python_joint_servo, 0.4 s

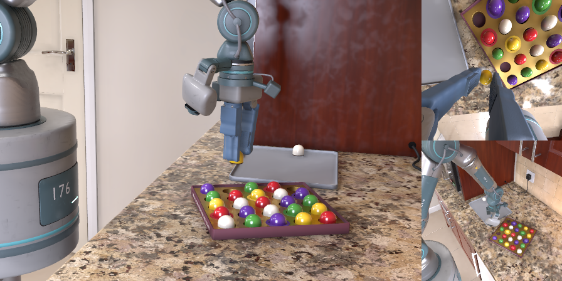R joints -11 29 121 1 30 -148, 476 93 76, -1 1 -100, -36 -93 0, 23. Torso joints 285. Camera 727 -976 361, -26 94 -23, 96 27 2
arm.servo_j([-0.201, 0.511, 2.108, 0.020, 0.528, -2.586])
arm.gripper.move(0.023)
torso.move(0.285)

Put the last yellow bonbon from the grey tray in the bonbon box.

arm.servo_j([-0.096, 0.547, 2.134, 0.001, 0.465, -2.718])
